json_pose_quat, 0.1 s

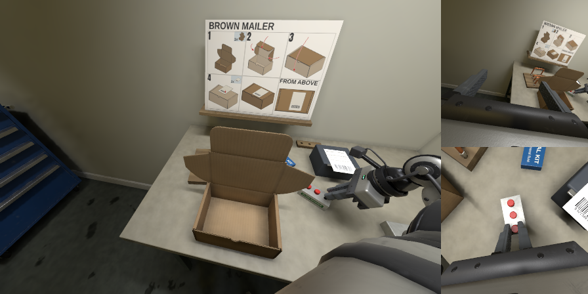R 213 -438 63, 40 17 -90, 40 -92 0, 15. L 314 294 377, 77 -56 -30, -58 -81 4, 110. Base. Head -22 42. Camera 118 -31 471, 69 -28 -67, -37 -93 0
{"right": {"position": [0.213, -0.438, 0.063], "rotation": [0.043, -0.954, -0.199, -0.219], "gripper": 0.015}, "left": {"position": [0.314, 0.294, 0.377], "rotation": [0.196, 0.772, -0.235, 0.558], "gripper": 0.110}, "base": [0.000, 0.000, 0.000], "head": [-0.383, 0.732]}

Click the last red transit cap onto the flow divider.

{"right": {"position": [0.215, -0.437, 0.057], "rotation": [0.043, -0.954, -0.199, -0.220], "gripper": 0.000}, "head": [-0.381, 0.732]}
